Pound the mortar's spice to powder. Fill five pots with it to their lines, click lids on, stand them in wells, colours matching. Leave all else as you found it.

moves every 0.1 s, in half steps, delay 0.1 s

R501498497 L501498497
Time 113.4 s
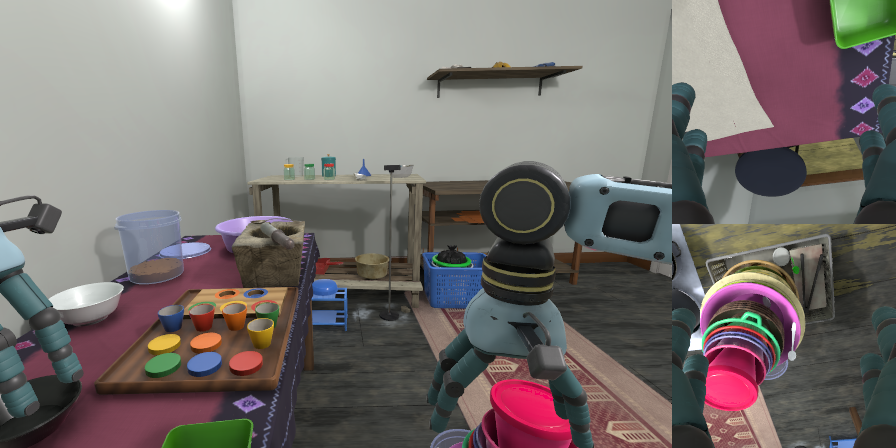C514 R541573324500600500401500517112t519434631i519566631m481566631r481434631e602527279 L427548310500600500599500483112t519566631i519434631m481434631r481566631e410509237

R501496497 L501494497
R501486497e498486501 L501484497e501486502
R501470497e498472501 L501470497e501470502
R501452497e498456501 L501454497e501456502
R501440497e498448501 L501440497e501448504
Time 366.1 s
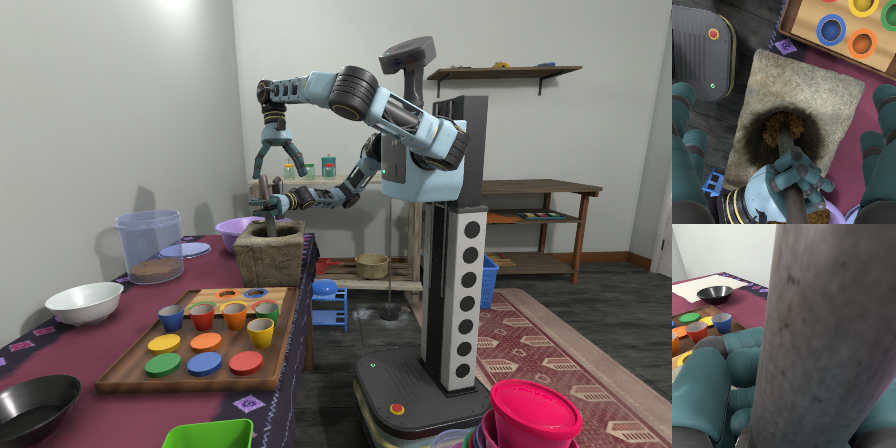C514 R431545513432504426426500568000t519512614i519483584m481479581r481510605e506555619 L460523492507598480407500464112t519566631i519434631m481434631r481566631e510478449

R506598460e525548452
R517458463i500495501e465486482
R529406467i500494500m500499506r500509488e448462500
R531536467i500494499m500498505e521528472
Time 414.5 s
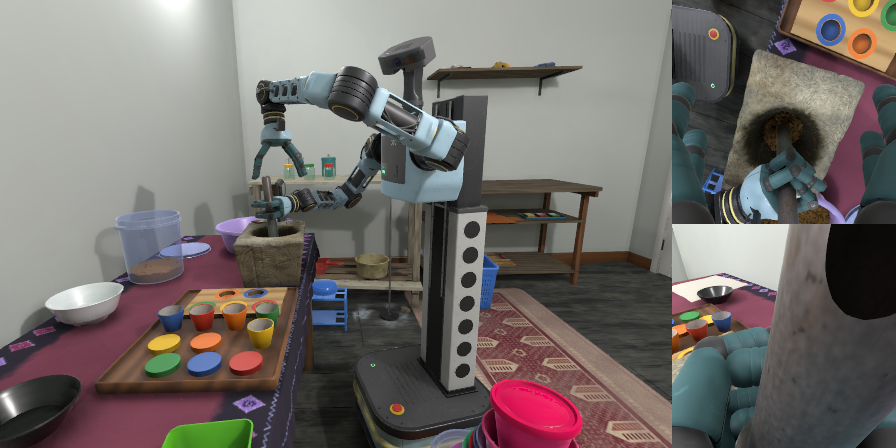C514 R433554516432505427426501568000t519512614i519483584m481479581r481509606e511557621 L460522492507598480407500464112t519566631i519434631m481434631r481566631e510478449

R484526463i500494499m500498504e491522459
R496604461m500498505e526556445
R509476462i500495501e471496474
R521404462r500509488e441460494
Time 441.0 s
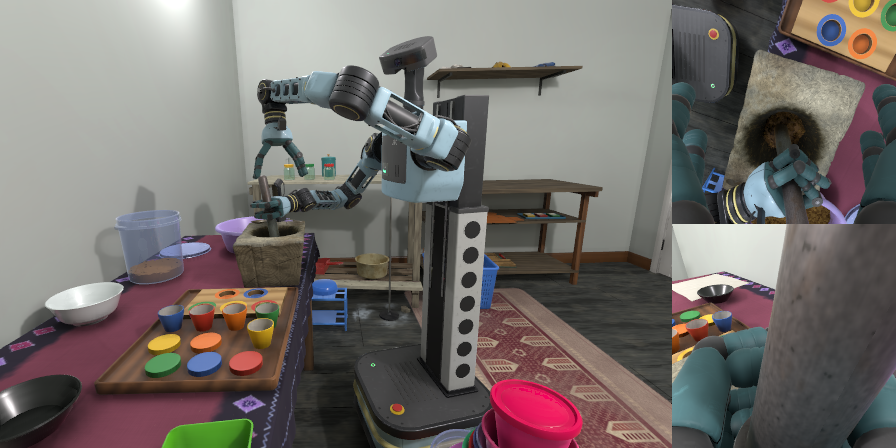C514 R431546514432504427427500568000t519512614i519483584m481479581r481510605e504552621 L459523492508598480407500464112t519566631i519434631m481434631r481566631e510478449

R513430496i500494500e462452512
Ri500495501e483478506
Ri500496501m500498504e490488503
R501494497e490490503
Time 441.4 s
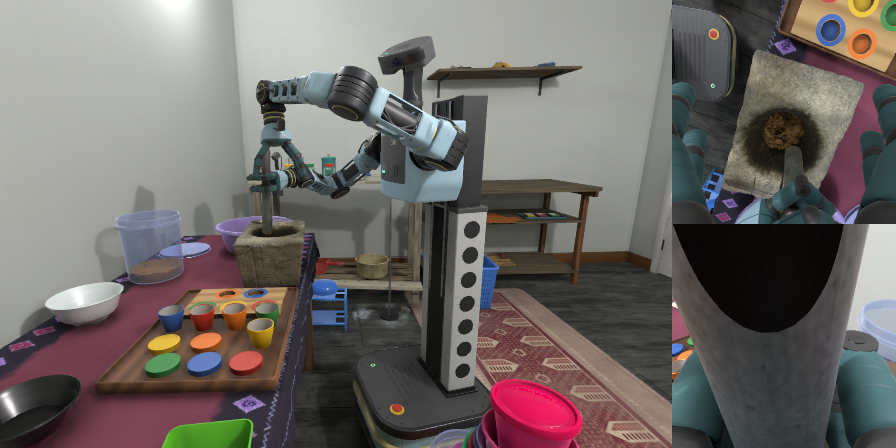C514 R432533513432505427427500568000t519512614i519483584m481479581r481510605e500548622 L460522492507598480407500464112t519566631i519434631m481434631r481566631e510477449

Re490488503
Re490488503
Re491488505
Rr500509488e491488505
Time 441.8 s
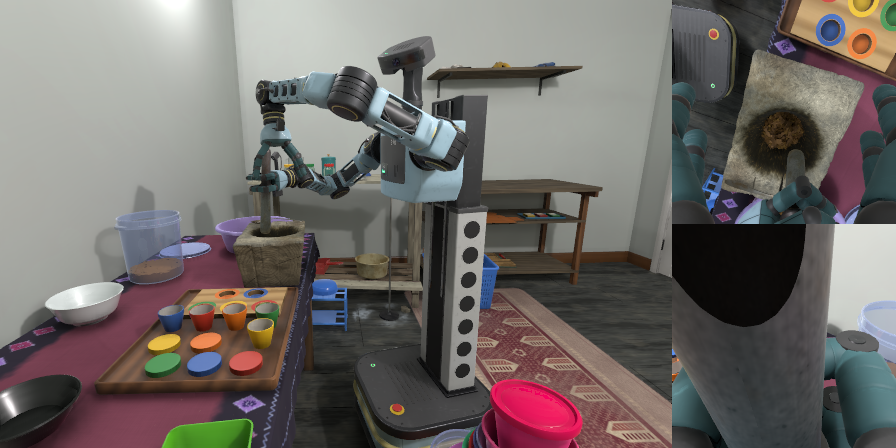C514 R432533513432504427426500568000t519512614i519483584m481480581r481510605e500548621 L459523492508598480407500464112t519566631i519434631m481434631r481566631e510477449

R502546493e510518493
R494674481e563588454
R498704469m500497504e577604438
R509536463e497522470
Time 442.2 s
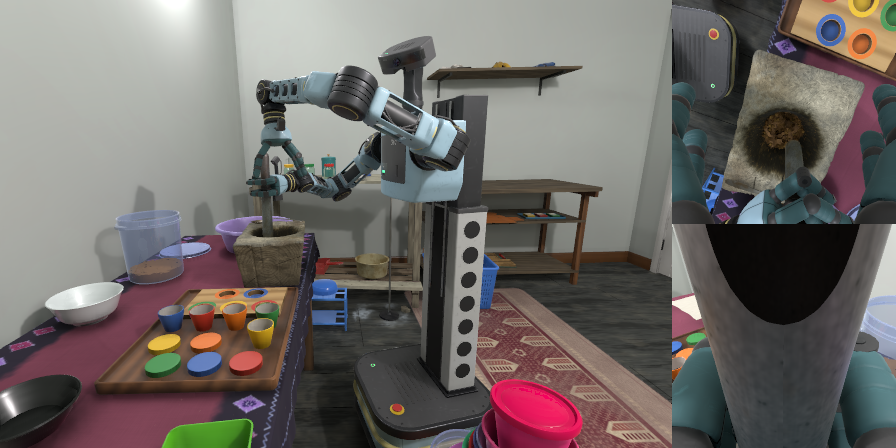C514 R431547511432504426426500568000t519512614i519483584m481480581r481510605e508558616 L460522492507598480407500464112t519566631i519434631m481434631r481566631e510478449

R526412462e444462495
R528506462i500494499m500497504e495510478
R536600467e547550464
R539496479i500495501m500497503e498504494
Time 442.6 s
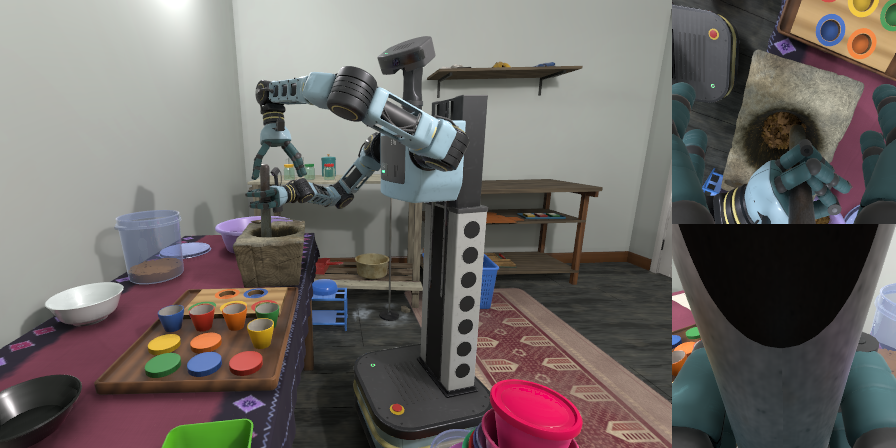C514 R433550505432505427427500568000t519512614i519483584m481480581r481510605e508561612 L460523492508598480407500464112t519566631i519434631m481434631r481566631e510478449

R546398492i500494500m500497504e457460518
R543504497i500494499m500498505r500508488e520508508
R547600504e570540501
R543492516i500495501e510494526
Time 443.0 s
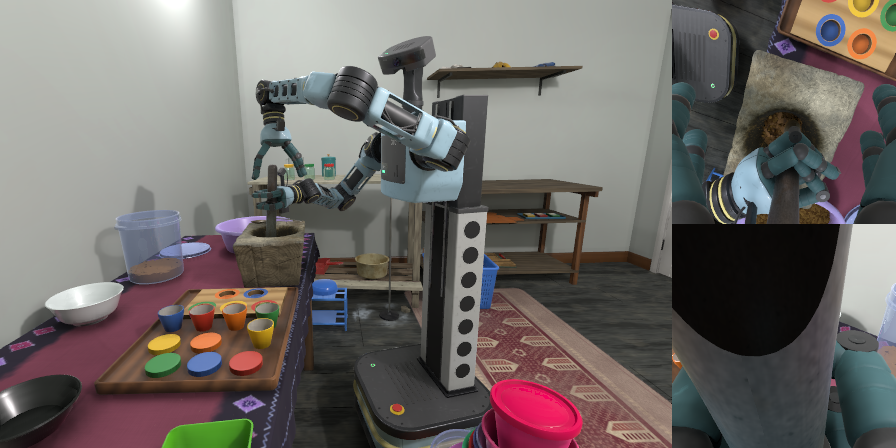C514 R439551504432506427427500568000t519512614i519483584m481480581r481510605e511563612 L459523492508598480407500464112t519566631i519434631m481434631r481566631e510478449

R540396525i500496501e458446547
R527494531e514486537
R526606534m500497504e576526520
R514510537e513480540
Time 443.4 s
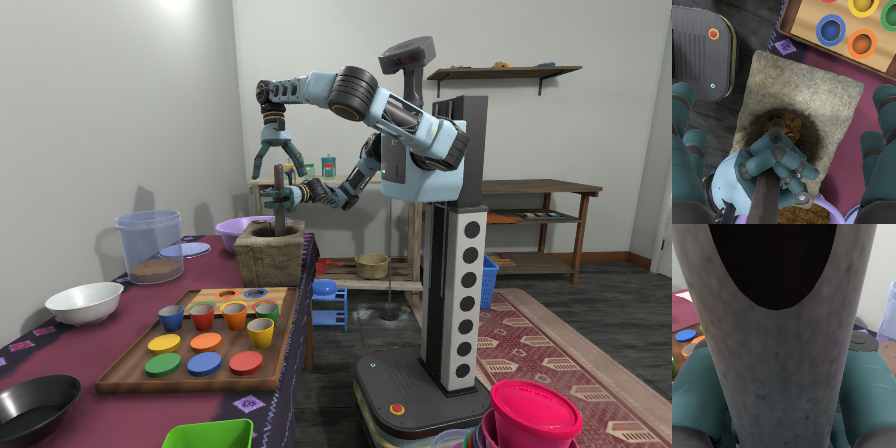C514 R444550508432505427427500568000t519512614i519483584m481480581r481510604e515562617 L459523492508598481407500464112t519566631i519434631m481434631r481566631e510478449

R508392539e445424558
R492480540502500499500e488466542
R491608537e559524506
R484544528e516496518
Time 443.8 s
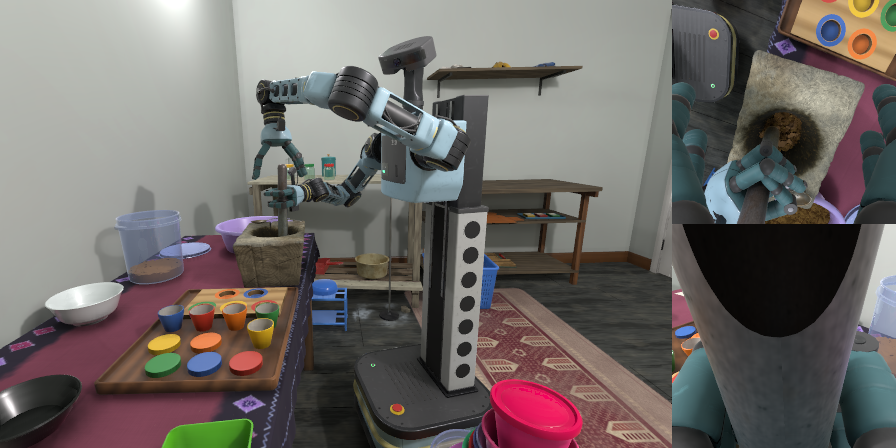C514 R444549514432505427427500568000t519512614i519483584m481480581r481510605e516559622 L459523492508598480407500464112t519566631i519434631m481434631r481566631e510478449

R481382521e425414541
R471432520m500497503r500509488e438436535
R467584515m500497503r500509488e522524483
R472602505507500496500e528538476
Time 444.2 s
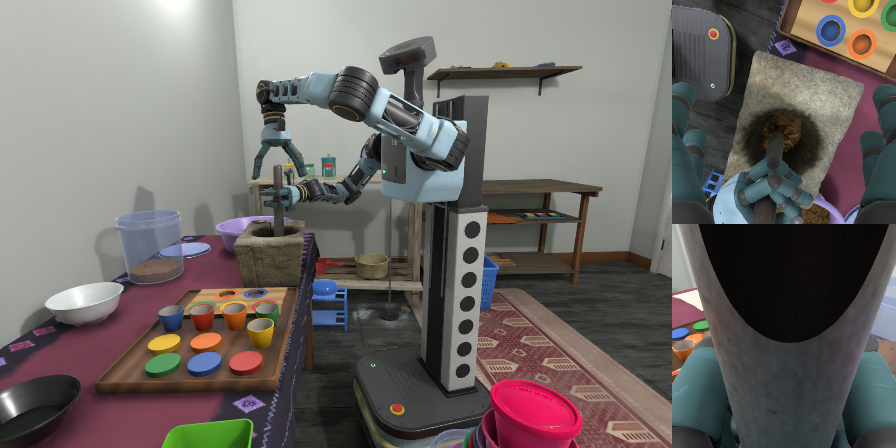C514 R439545517432504427426500568000t519512614i519483584m481479581r481510605e512555625 L459523492508598480407500464112t519566631i519434631m481434631r481566631e510478449

R475442493e453468498
R479394486i500495500m500497503e426448505
R469526476i500494499e492524463
R482604470e525556446
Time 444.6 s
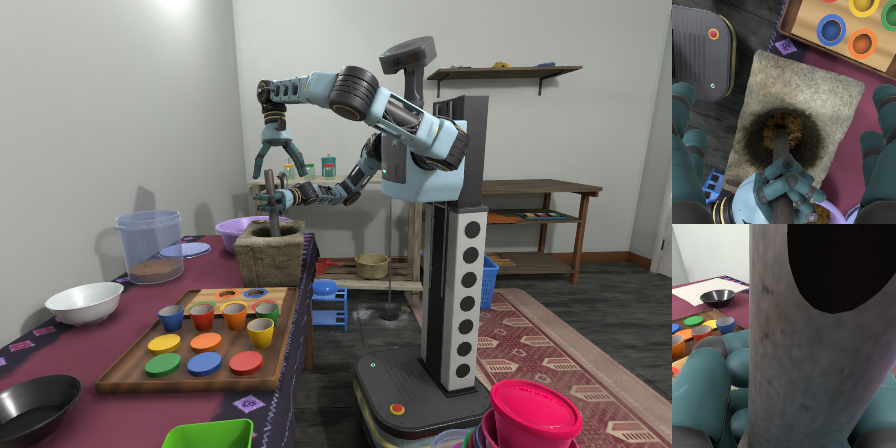C514 R434545516432505427426500568000t519512614i519483584m481479581r481510605e509555621 L459523492508598480407500464112t519566631i519434631m481434631r481566631e510478449

R491474465i500495501e466498471
R503400463e436462489
R504520459i500494499e494518462
R514598460e533548452
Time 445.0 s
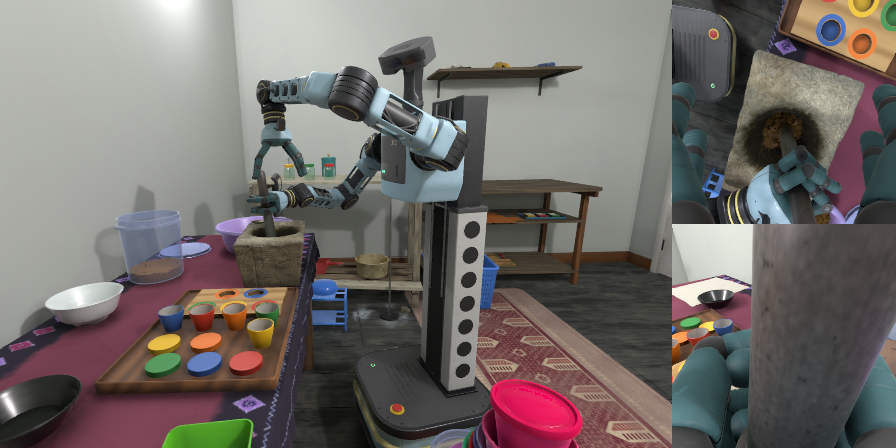C514 R431545511432505426426500568000t519512614i519483584m481479581r481510605e506558615 L459523492508598480407500464112t519566631i519434631m481434631r481566631e510477449

R524476465i500495501e481500479
R534400470i500494499r500509488e451468499
R538518473m500498505e520520483
R544596481e558546479
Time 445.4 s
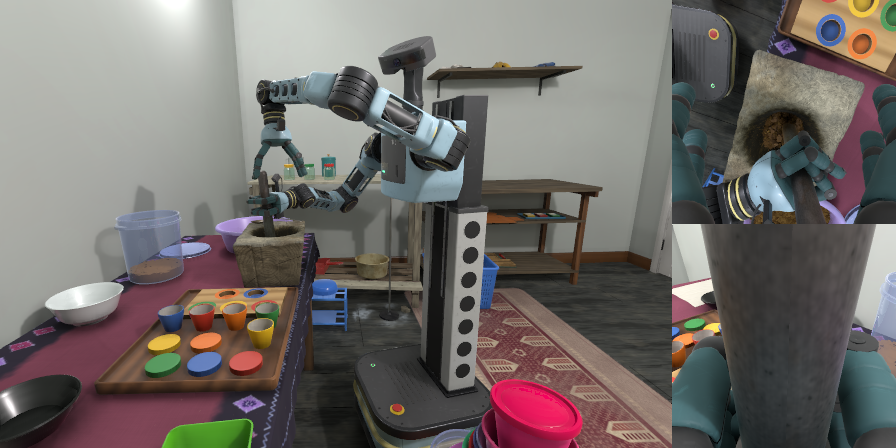C514 R434545505432505427426500568000t519512614i519483584m481479581r481510605e507560611 L459523492508598480407500464112t519566631i519434631m481434631r481566631e510477449

R544474494i500495501e499498509
R546400506i500494500e463462529
R540522512500500500500m500498505e533508517
R542600518i500495501e572530515
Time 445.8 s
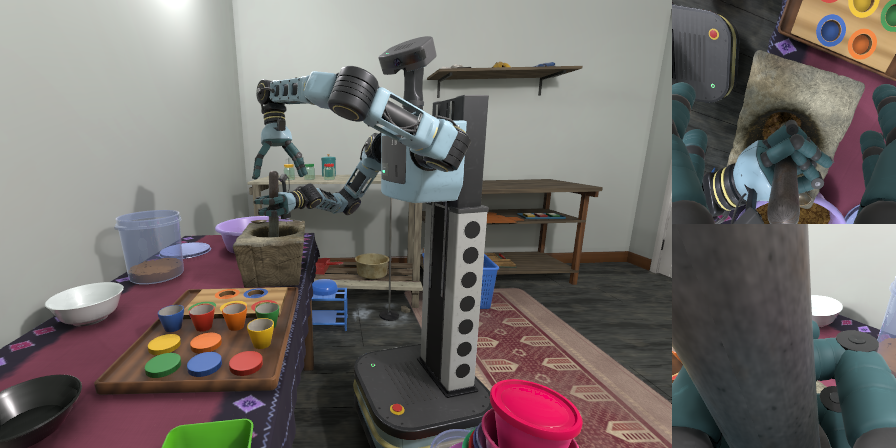C514 R440545504432505427426500568000t519512614i519483584m481480581r481510605e510562612 L459523492508598481407500464112t519566631i519434631m481434631r481566631e510477449

R532474528i500496501e500480538
R527396533e456446554
R514510537m500497504e522488537
R512608538m500497503e570518522
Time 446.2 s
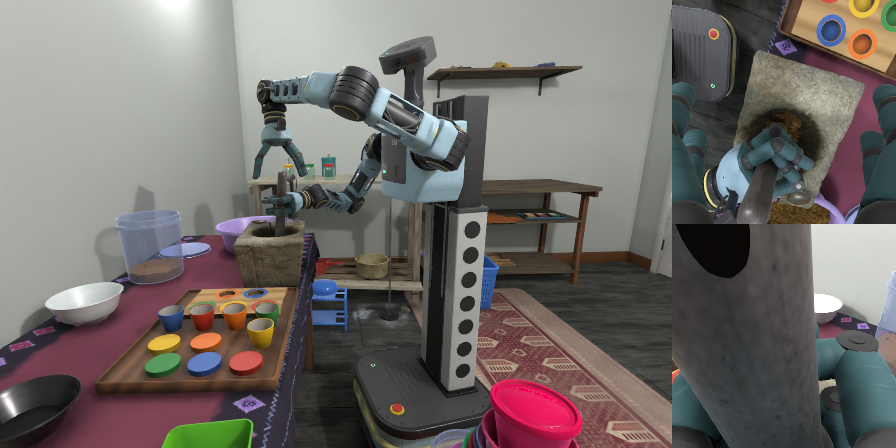C514 R445545509432504427427500568000t519512614i519483584m481480581r481510604e513561618 L460523492508598481407500464112t519566631i519434631m481434631r481566631e510478449

R502498537e500472540
R495390535505500496500m500496503e432422556
R478482535503500497500r500509488e479468534
R478610530m500496502e546522498
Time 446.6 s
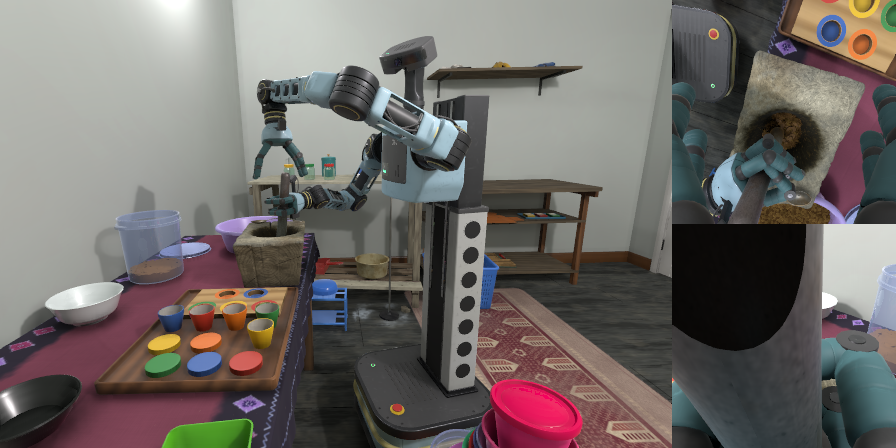C514 R444545514432504427427500568000t519512614i519483584m481480581r481510605e514557623 L460523492507598481407500464112t519566631i519434631m481434631r481566631e510478449

R477548520e505496509
R478378509e414416532
R481330506508500498500m500496502r500509488e386388543
R493356504m500496502r500509488e412406533
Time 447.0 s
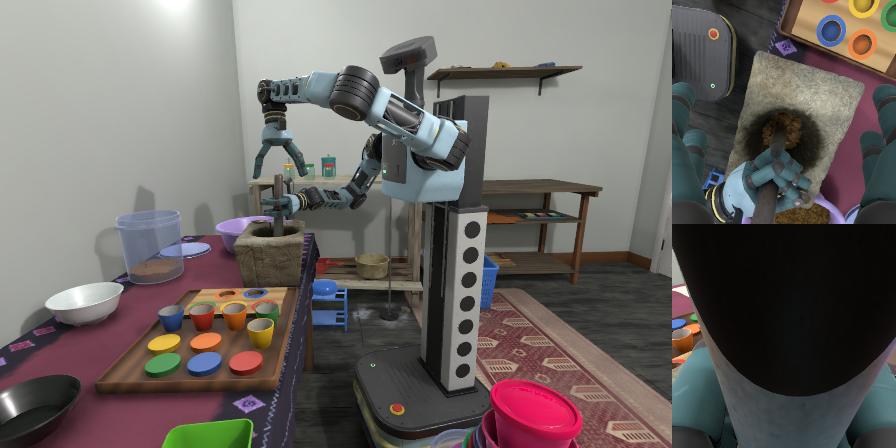C514 R438545517432503427427501568000t519512614i519483584m481479581r481510606e509552625 L460523491507598481407500464112t519566631i519434631m481434631r481566631e510478449

Re457448518
Re482476508
R506486498e489486504
Re490488503
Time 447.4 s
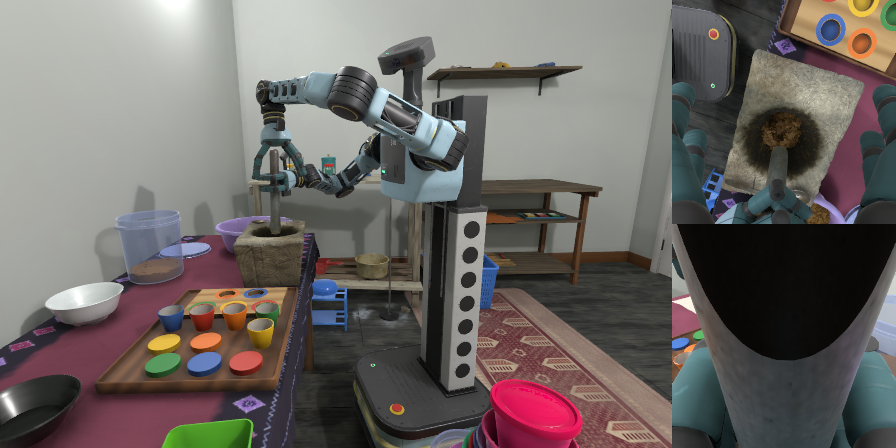C514 R438533518433504426426500568000t519512614i519483584m481479581r481510606e505547627 L460522492507598480407500464112t519566631i519434631m481434631r481566631e510478449

Rm500497503e490490503
Re490488503
Re490488503
Re490488503
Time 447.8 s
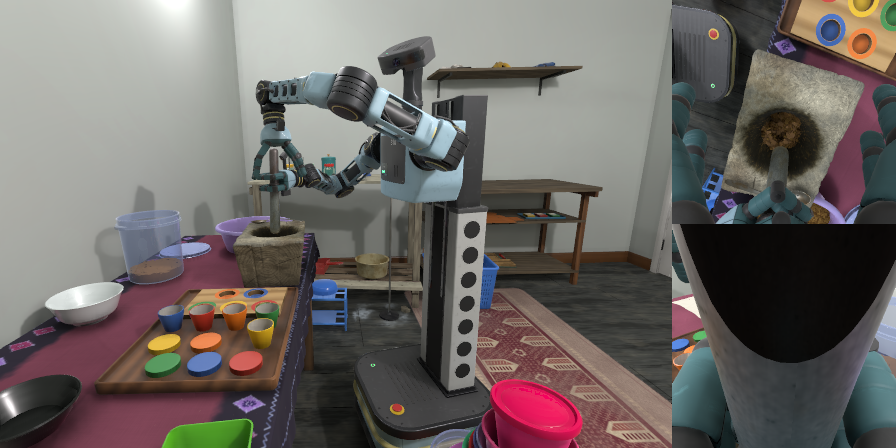C514 R438533518433504426426500568000t519512614i519483584m481479581r481510606e505547627 L459523492508598480407500464112t519566631i519434631m481434631r481566631e510477449

R497546499e511516496
R480672498e564582465
R473710494e574596449
R476552485r500509488e491512480
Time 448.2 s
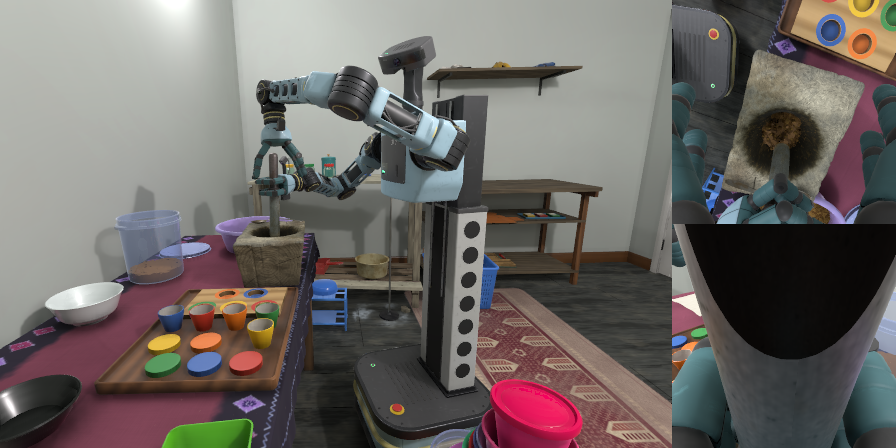C514 R435547517433504426426500568000t519512614i519483584m481479581r481510606e513557622 L460523492507598480407500464112t519566631i519434631m481434631r481566631e510478449

R486390477e417436504
R489436472i500494499e443470493
R491584471505500496500e517542455
R497642470i500495501e545568444
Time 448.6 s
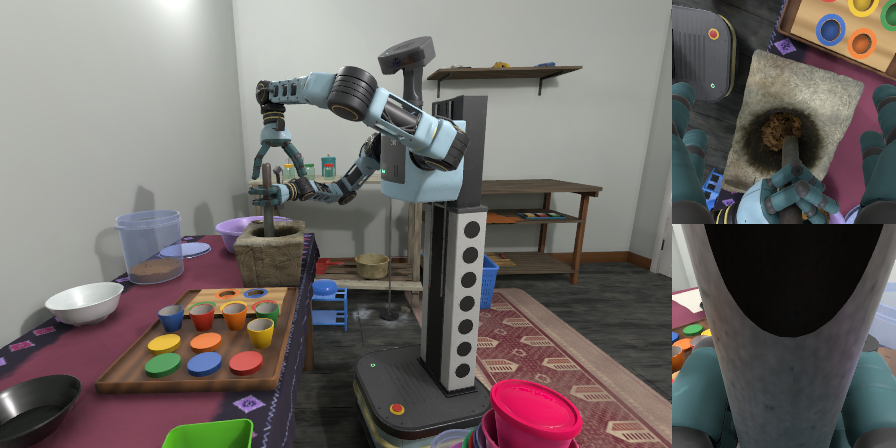C514 R432545514433504426426500568000t519512614i519483584m481479581r481510605e508556619 L459523492508598480407500464112t519566631i519434631m481434631r481566631e510478449

R502476468m500497504e472494478
R514384464i500494500r500509488e428450498
R517496461i500494499m500498505e492510475
R528594464e543550459
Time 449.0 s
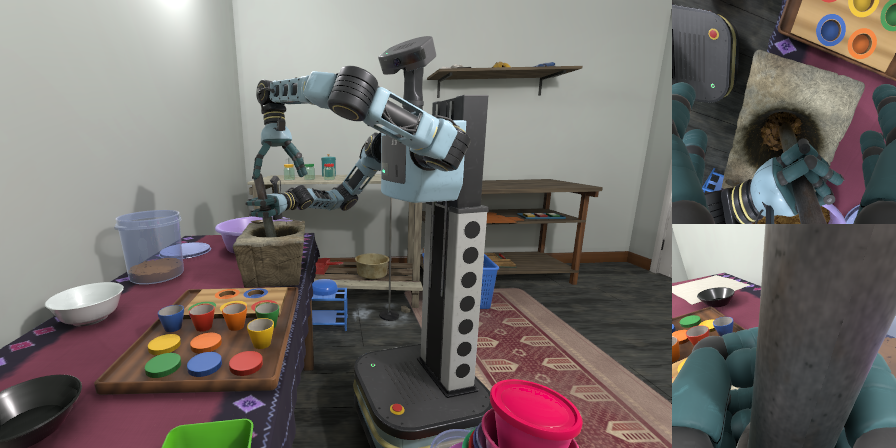C514 R431546508432505426426500568000t519512614i519483584m481480581r481510605e505557614 L459523492508598480407500464112t519566631i519434631m481434631r481566631e510478449

R536490474i500495501e498508486
R545394483i500494499e455464510
R542504488m500499505r500509488e517510501
R547598495m500498505e567542491
